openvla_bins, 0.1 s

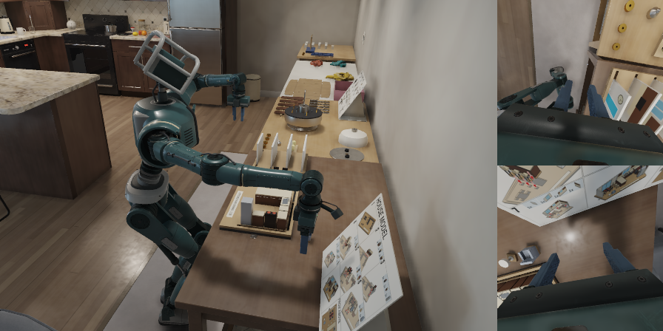R 180 235 1151, -1 89 47, -30 44 -85, 83. L -53 -249 1942, -2 88 47, 96 14 -23, 30. Base. Camera 855, 1 -89 -46

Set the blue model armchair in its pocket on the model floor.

128 128 128 128 128 128 193 128 128 128 128 128 128 69 131 140 128
